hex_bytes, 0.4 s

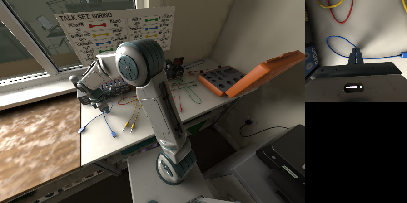R -288 530 383, 6 100 4, 58 0 -81, 2. Base. Camera 548, 0 75 66, 100 0 0

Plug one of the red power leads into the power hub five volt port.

8F88D180A7FD80A7D7FFF800800800
